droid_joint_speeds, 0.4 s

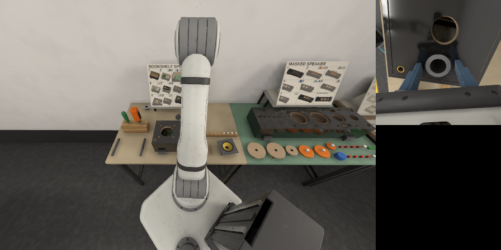R joints 48 26 134 0 20 72, 310 -273 137, 0 -1 -100, 87 -50 1, 60. Torso joints 541. Base. Head -45 51. Camera -22 97 807, 45 -44 -78, -70 -71 0

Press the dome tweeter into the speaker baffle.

[0.00, -0.18, -0.02, 0.00, 0.20, 0.00, 0.45, 0.000, 0.000, 0.000, 0.000, 0.00, 0.00]
